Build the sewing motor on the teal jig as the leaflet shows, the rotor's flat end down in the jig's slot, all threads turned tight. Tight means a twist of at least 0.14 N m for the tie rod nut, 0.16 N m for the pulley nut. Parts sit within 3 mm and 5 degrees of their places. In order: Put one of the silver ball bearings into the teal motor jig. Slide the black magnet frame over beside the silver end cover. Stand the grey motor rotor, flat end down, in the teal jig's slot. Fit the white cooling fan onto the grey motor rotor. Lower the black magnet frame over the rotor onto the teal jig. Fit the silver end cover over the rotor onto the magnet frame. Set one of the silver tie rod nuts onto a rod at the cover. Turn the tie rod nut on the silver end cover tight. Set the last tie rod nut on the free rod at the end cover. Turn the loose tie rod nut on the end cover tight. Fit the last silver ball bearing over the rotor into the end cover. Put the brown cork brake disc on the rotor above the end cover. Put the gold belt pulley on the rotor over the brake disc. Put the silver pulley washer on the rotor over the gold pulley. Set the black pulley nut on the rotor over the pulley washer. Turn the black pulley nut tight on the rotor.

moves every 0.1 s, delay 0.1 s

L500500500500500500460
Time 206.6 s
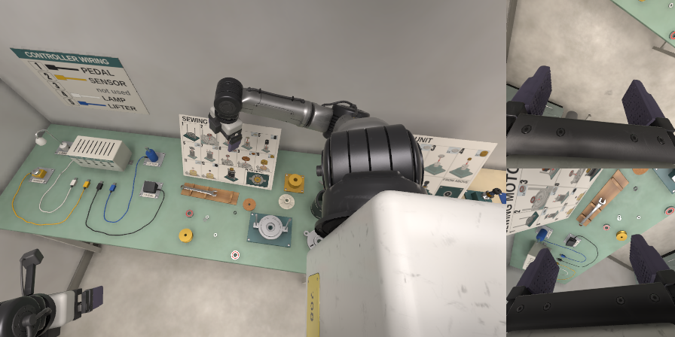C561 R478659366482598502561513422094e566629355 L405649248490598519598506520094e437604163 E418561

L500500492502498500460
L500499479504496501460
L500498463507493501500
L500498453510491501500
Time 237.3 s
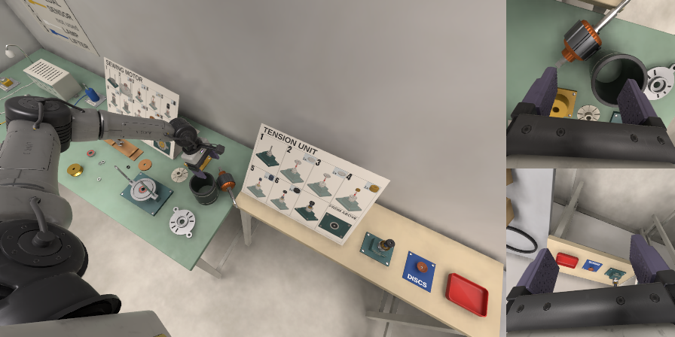C561 R619659174512598514401513498094e557630111 L457692355524596485445501416080e389599330 E545561

L505510487511532513500
L505510487512532511500
L505508488511527508500
L504507491509520505500
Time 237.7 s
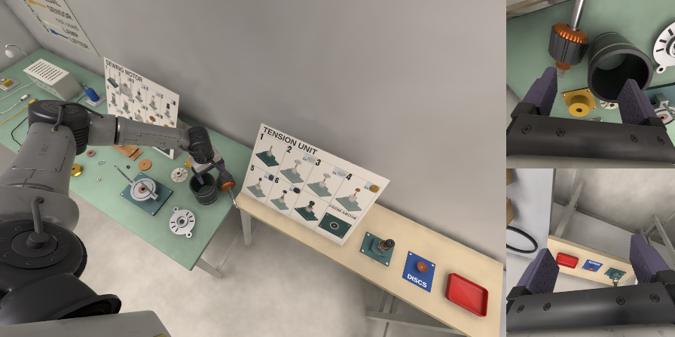C561 R619659174512598514401513498094e557630111 L459695350503600496414500449080e394603331 E545561

L502504495505511503500
hold
hold
hold
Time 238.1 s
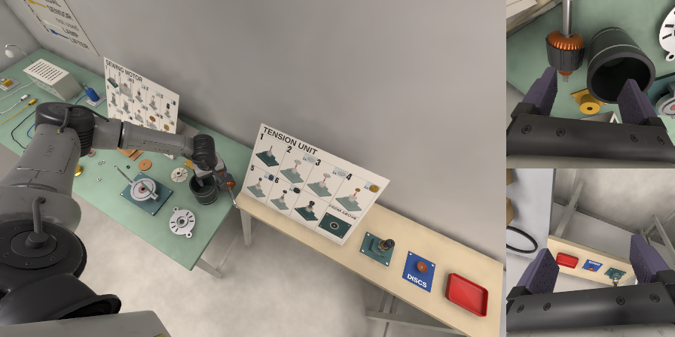C561 R619659174512598514401513498094e557630111 L460696349500600500409500458080e395604331 E545561

L499507502500500499460
L497514503500500499460
L498519501500500500460
L499520500
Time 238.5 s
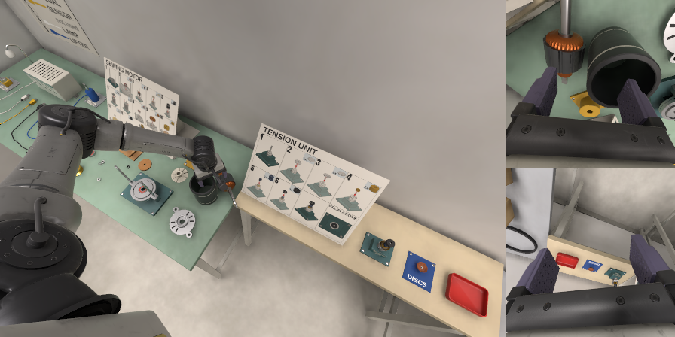C561 R619659174512598514401513498094e557630111 L459701349501600500409500458078e396607330 E545561

L500517500500500500460
L500512500500500500463
L500506500
hold
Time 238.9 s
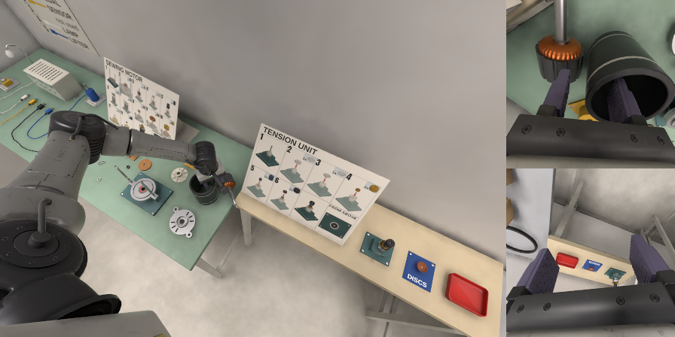C561 R619659174512598514401513498094e557630111 L459707349500600500409500458042e398610330 E545561

hold
L500500500500500500467
hold
hold
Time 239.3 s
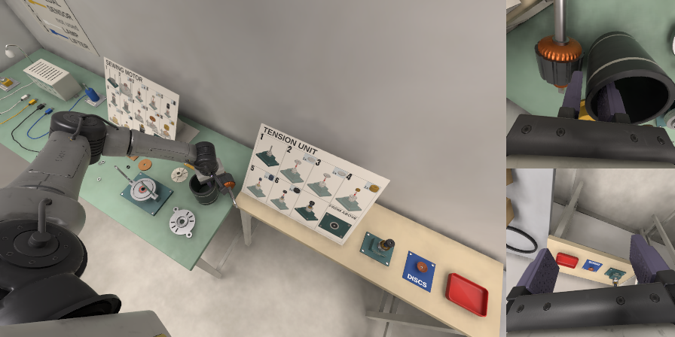C561 R619659174512598514401513498094e557630111 L459707349500600500409500458014e398610330 E545561

hold
hold
L500500500
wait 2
L500498500
L499496500
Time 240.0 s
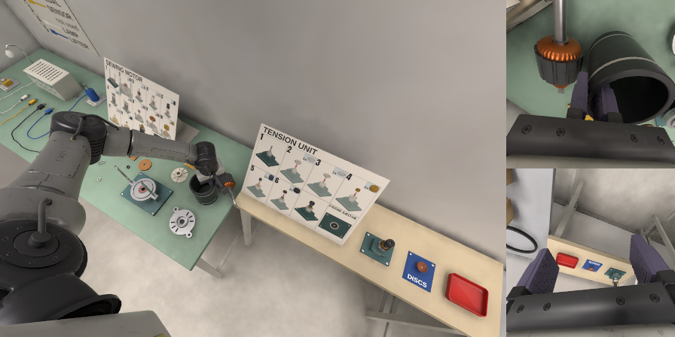C561 R619659174512598514401513498094e557630111 L459707349500600500409500458011e398610330 E545561

L496495499
L491496499
L483496499
L476497498
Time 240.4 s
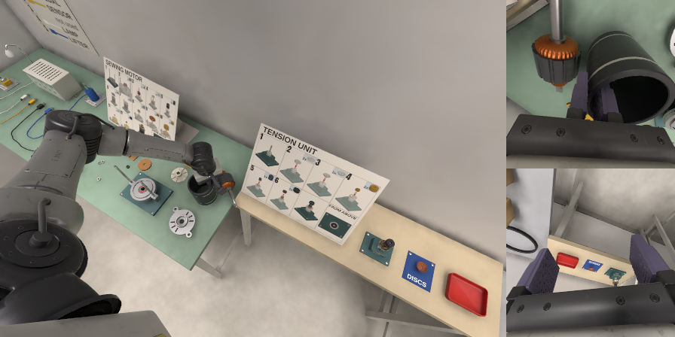C561 R619659174512598514401513498094e557630111 L456706349502600500409502458011e395608329 E545561

L474497497
L475497497
L479493497
L483494498
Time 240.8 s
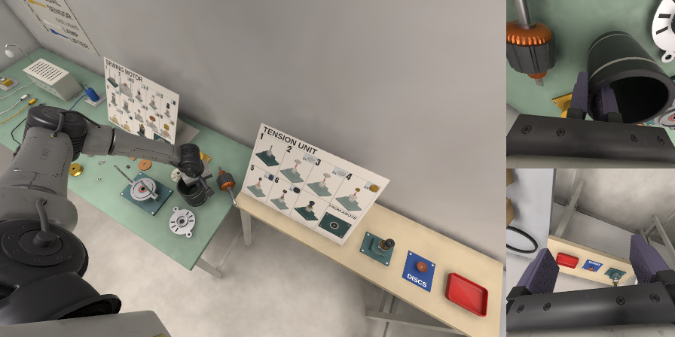C561 R619659174512598514401513498094e557630111 L446706347502600500409502458011e389603328 E545561

L490496500
L496498501499500502500
L499498501
L499498501
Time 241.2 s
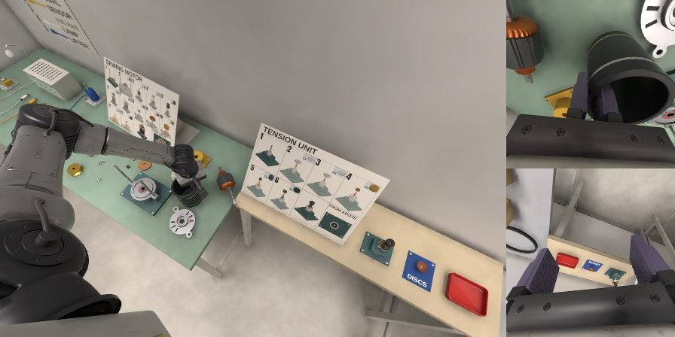C561 R619659174512598513401513498094e557630111 L443707346501600500409501458011e388602328 E545561

hold
L499497501500500502500
hold
hold
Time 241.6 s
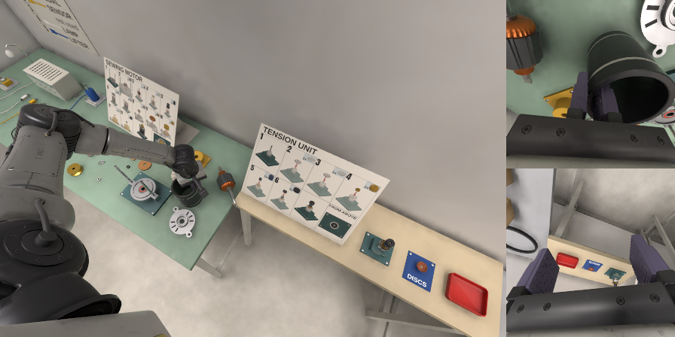C561 R619659174512598513401513498094e557630111 L443707346500600500409500458011e388603328 E545561

L500501501500500500515
hold
hold
hold
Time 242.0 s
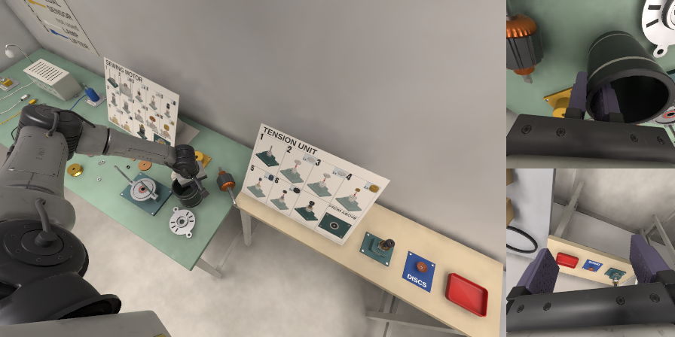C561 R619659174512598514401513498094e557630111 L443707347500600500409500458023e388603328 E545561

hold
hold
L500499500500500500514
L500492500
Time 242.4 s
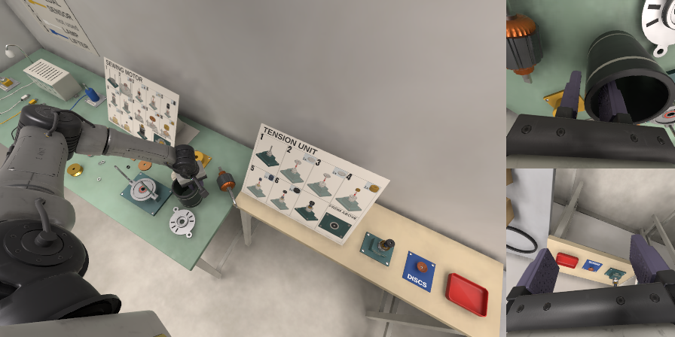C561 R619659174512598514401513498094e557630111 L443707347500600500409500458035e388603328 E545561

L500484500500500500525
L499478500
L499476500
L500484500
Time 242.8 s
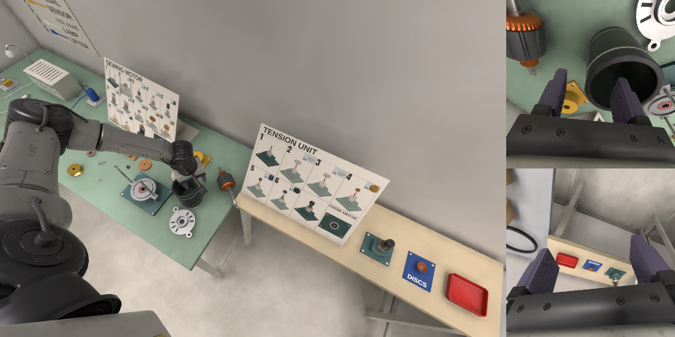C561 R619659174512598514401513498094e557630111 L443698347500600500409500458060e385597328 E545561

hold
hold
L500500499
L501499500500500500520
L507496503501500496500
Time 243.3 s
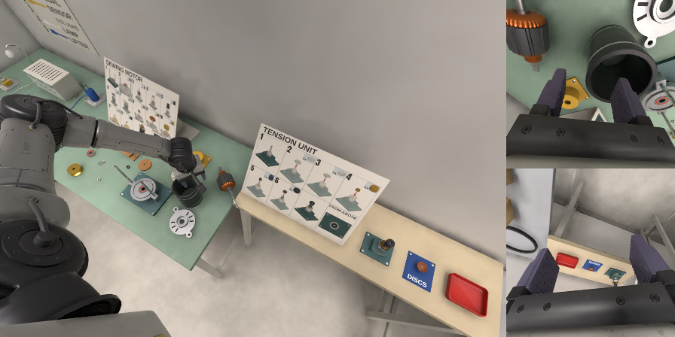C561 R619659174512598514401513498094e557630111 L443697346500600500409500458060e385596328 E545561

L516493505501500492500
L523491508502500488500
L528492509503500485500
L530497509503500484500
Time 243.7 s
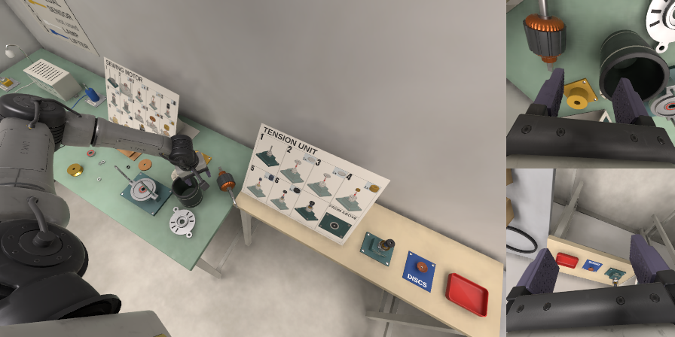C561 R619659174512598514401513498094e557630111 L451694349514599503410514458073e385596328 E545561

L530505509503500484500
L529517509504499484500
L526527508503499486500
L519529506502500490500
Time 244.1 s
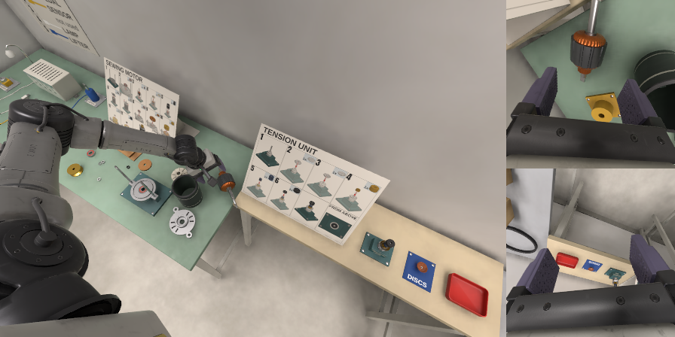C561 R619659174512598514401513498094e557630111 L463699353536593508416536459080e389604328 E545561

L511525504502500494500
L504514501
hold
hold
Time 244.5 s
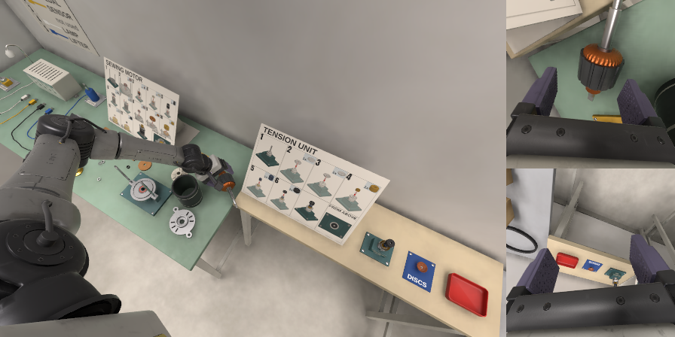C561 R619659174512598514401513498094e557630111 L468707354544590510420543459080e392610327 E545561

L500517501
L501533501499500500500
L505534500
L508524503
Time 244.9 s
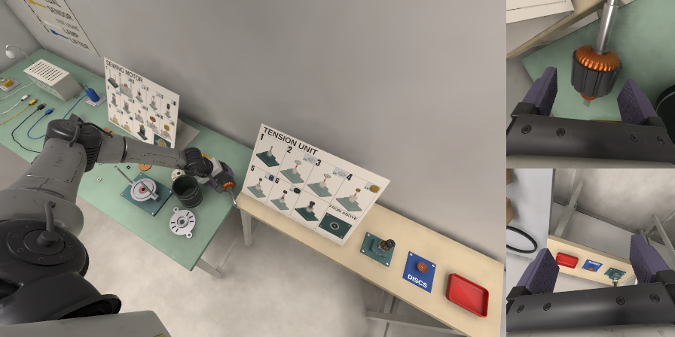C561 R619659174512598513401513498094e557630111 L468716354544590509420543459080e398616326 E545561

L507515503
L504508501
L501503500
hold
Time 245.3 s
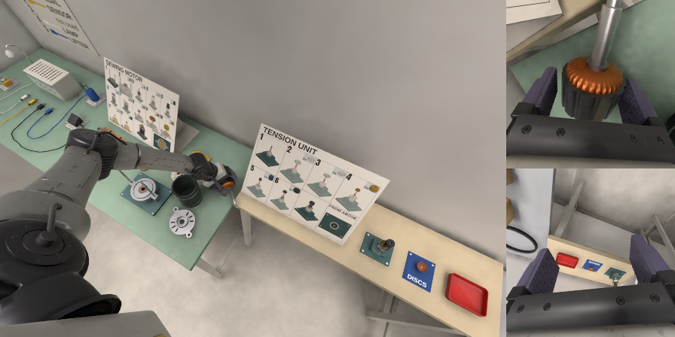C561 R619659174512598514401513498094e557630111 L471722355544590509420543459080e401620325 E545561

L500500501500499500460
L500500500500500500460
L500500500500500500460
L500500500500500500460
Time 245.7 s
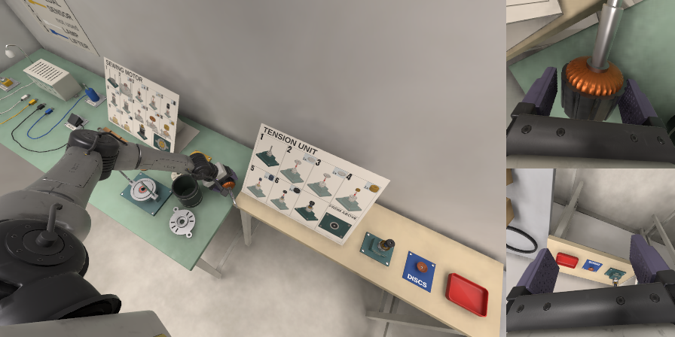C561 R619659174512598514401513498094e557630111 L471722355544590509420543459072e402620325 E545561

L500500500500500500460
L500500500500500500490
L500500500500500500490
L500500500500500500490
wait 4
L500497500
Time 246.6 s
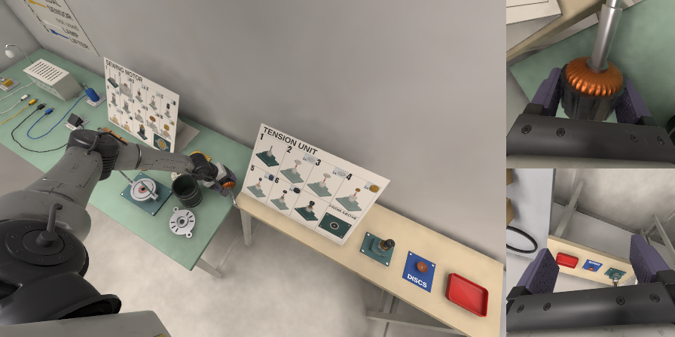C561 R619659174512598514401513498094e557630111 L471722355544590509420543459068e402620325 E545561

L499495501500500501500
L497494504498502506500
L494494510495504512500
L492494516494504515500
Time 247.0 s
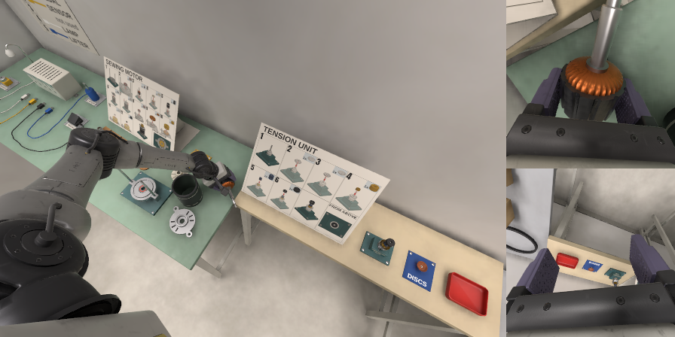C562 R619659174512598513401513498094e557630111 L469722356535594504415533460068e404619327 E545561

L490495518494504515500
L488495518494505515500
L488490518494505516500
L489490518495505516500
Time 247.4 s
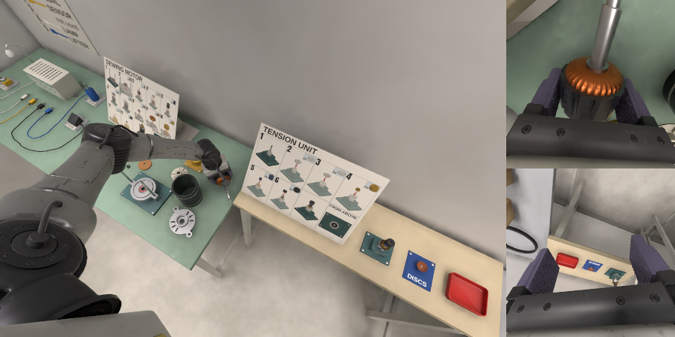C561 R619659174512598513401513498094e557630111 L464721363511599493407508464068e411619330 E545561

L490493517497504516500
L492497514498504517500
L494497511499504518500
L497497508499504518500
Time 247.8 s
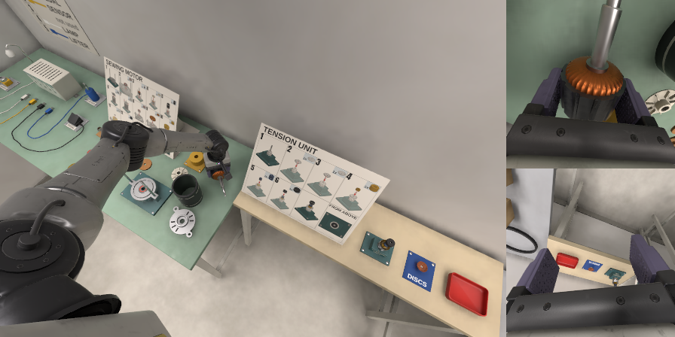C561 R619659174512598513401513498094e557630111 L460721368486598489406483470068e423620332 E545561

L498497506499504518500
L499497503499504518500
L500496503499503516500
L500498503499502510500
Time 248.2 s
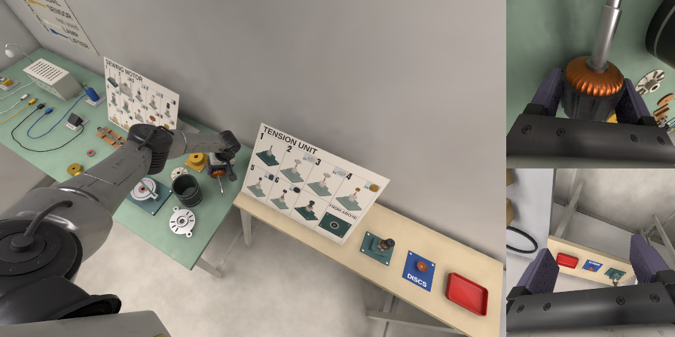C561 R619659174512598513401513498094e557630111 L459721369461591488412459476068e436623331 E545561

L499503503500500504510
hold
L499502501
L499502501500501500500
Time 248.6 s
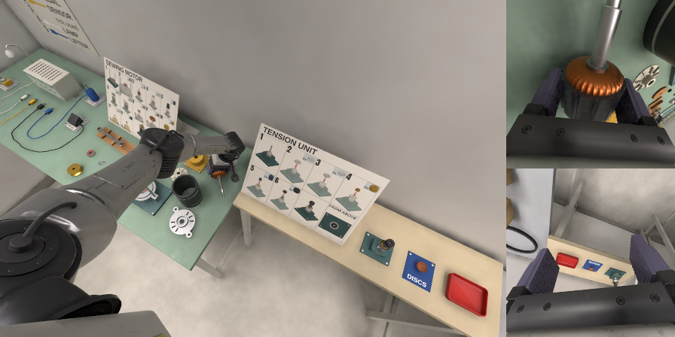C561 R619659174512598514401513498094e557630111 L459722369458590488413456476073e440625330 E545561

hold
hold
L499501499500500499500
L500500500502500493500
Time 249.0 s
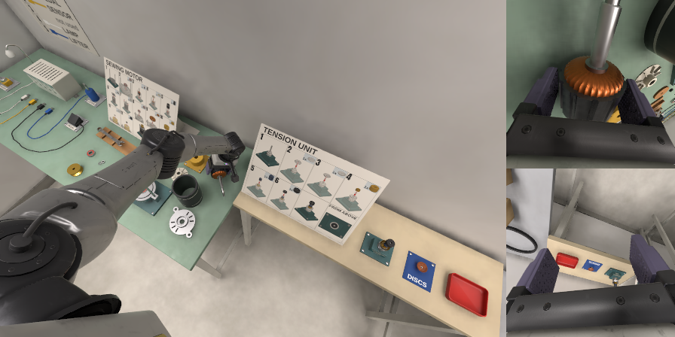C561 R619659174512598514401513498094e557630111 L459722369458590488413457477078e440625329 E545561

L500500500504500486500
L500500500505500483500
L501501500505500482500
L502501500504500482500
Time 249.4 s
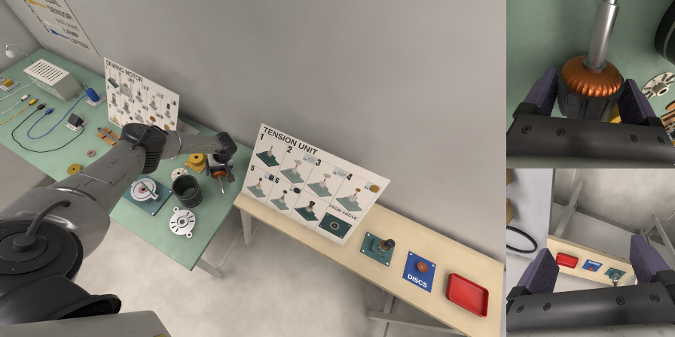C561 R619659174512598514401513498094e557630111 L459723369480598495406479475078e425621331 E545561

L502500500504500482500
L502500501504500482500
L501500501505500482500
L501500500505500482500
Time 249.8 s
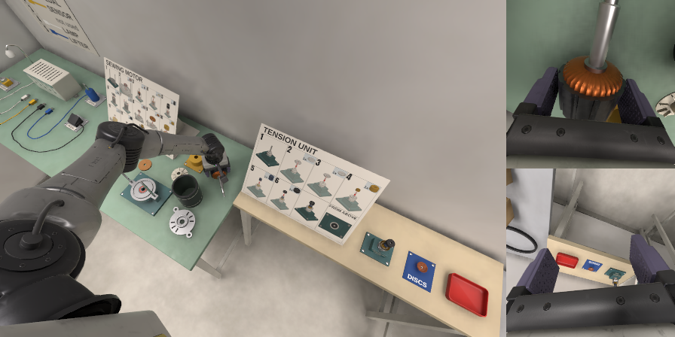C561 R619659174512598514401513498094e557630111 L460723370506600502404506474078e414619330 E545561

L501500500504500482500
L502500500504500482500
L502500501505500484500
L501500501503499490500
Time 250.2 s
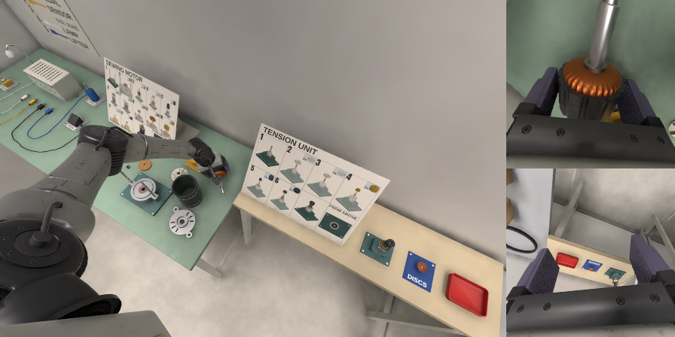C561 R619659174512598514401513498094e557630111 L461723370531595508409532476078e406620327 E545561

L500500500
L501500500500500499500
L500500500500500500460
L500500500500500500460
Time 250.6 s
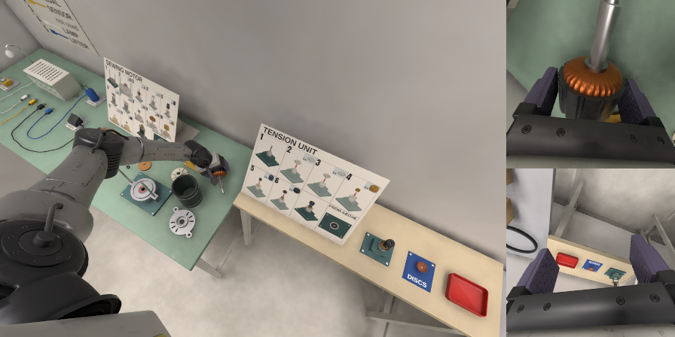C561 R619659174512598514401513498094e557630111 L461723370535593509410536475078e405620326 E545561

L500500500500500500460
L500500500500500500460
L498501499500500500460
L498501499500500500490
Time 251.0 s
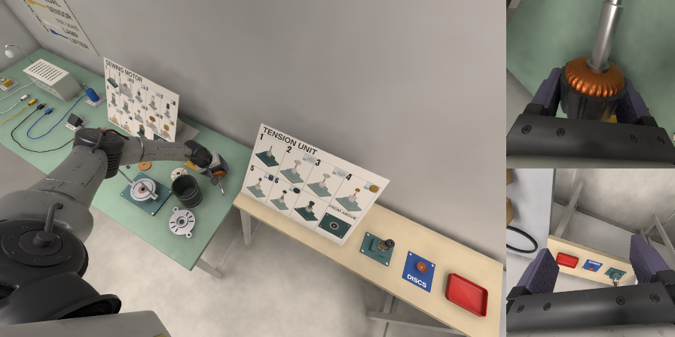C561 R619659174512598514401513498094e557630111 L461723370535593509410536475067e405620326 E545561

L498501499500500501490
L498501499500500501490
hold
hold
hold
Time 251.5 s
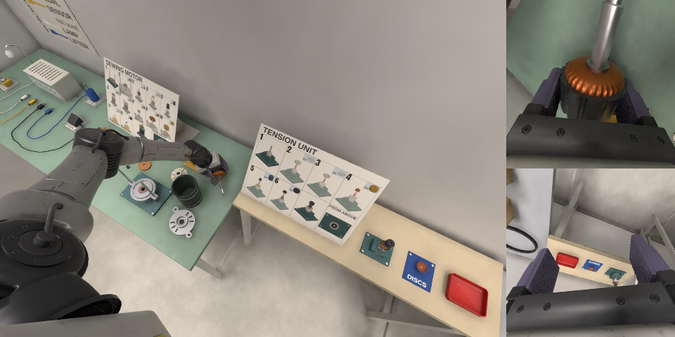C561 R619659174512598514401513498094e557630111 L461723370535593509410536475067e405620326 E545561

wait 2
L498497499
L498492499
L500484501
L502474504
L501467506
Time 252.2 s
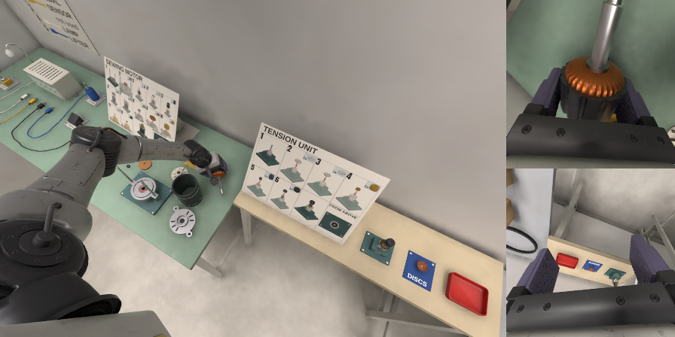C562 R619659174512598513401513498094e557629111 L461720369534594509410535475067e402616328 E545561

L499460503e484473510
L499460502e485474509
L500461503e485476506
L500464502e487480504
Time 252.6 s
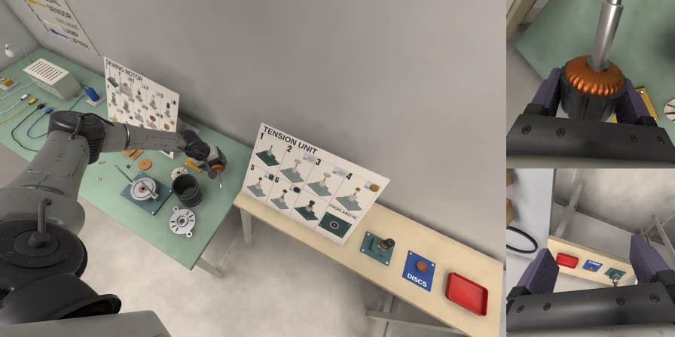C562 R619659174512598514401513498094e557630111 L461706370534594509410535475067e395606330 E545561

L500464501e488479504
L500465502
L500465502
L500467502
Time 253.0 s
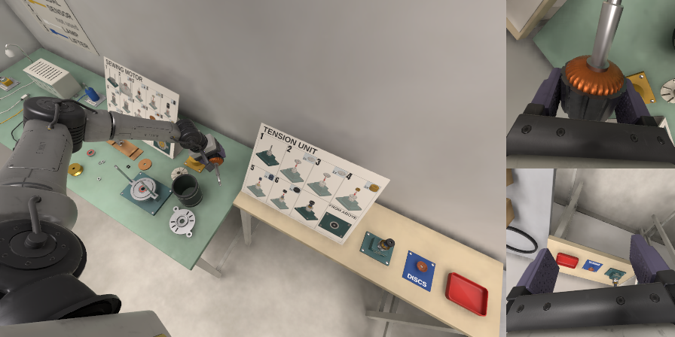C561 R619659174512598513401513498094e557630111 L461692370534594509410535475067e390597331 E545561

L500472502
L500478502
L500483502
L500489501
